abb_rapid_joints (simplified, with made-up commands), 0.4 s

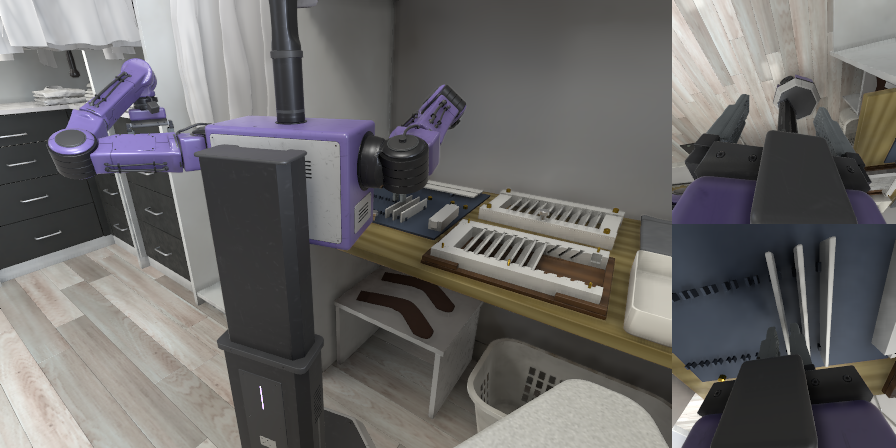R joints 111 10 41 66 -28 -73 73, 606 -115 61, 0 0 -100, -29 -96 0, 19. L joints 89 141 122 125 -5 -154 104, 147 536 290, 0 0 -100, 77 -64 0, 94. Torso joints 805. Base. Camera -672 -415 528, 84 37 -40, 39 -92 -2
T_ROB_R: MoveAbsJ [110.6,9.9,40.8,66.5,-28.3,-72.6,73.3], v10, fine, tool0;
T_ROB_R: g_MoveTo 18.9;
T_ROB_L: MoveAbsJ [89.2,141.2,121.8,124.9,-5.2,-153.7,103.7], v10, fine, tool0;
T_ROB_L: g_MoveTo 94.0;
Set_torso [805.0];
Set_base [0.0,0.0,0.0];

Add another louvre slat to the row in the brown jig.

T_ROB_R: MoveAbsJ [108.9,9.2,40.0,65.7,-29.2,-70.7,72.6], v50, fine, tool0;
Set_base [0.1,0.0,0.0];
